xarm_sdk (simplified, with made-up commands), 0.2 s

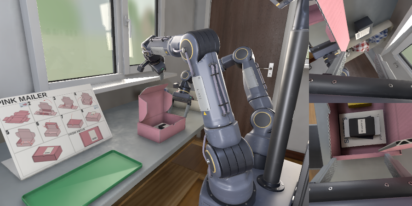R 504 -134 79, -2 44 -90, 100 5 0, 100. L 567 -27 315, 43 -65 -63, 83 2 55, 60. Base. Camera -133 734 447, 66 -70 -28, -72 -69 1
right.set_servo_cartesian([504.5, -134.0, 78.8, -179.8, -26.2, 92.7])
right.set_gripper_position(773)
left.set_servo_cartesian([566.8, -26.5, 314.5, 138.7, 33.1, 65.5])
left.set_gripper_position(466)
base.move(0.0, 0.0, 0.0)

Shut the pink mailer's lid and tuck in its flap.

right.set_servo_cartesian([504.3, -134.2, 65.4, -179.9, -25.1, 92.7])
left.set_servo_cartesian([578.9, -42.7, 287.4, 144.5, 29.9, 73.2])
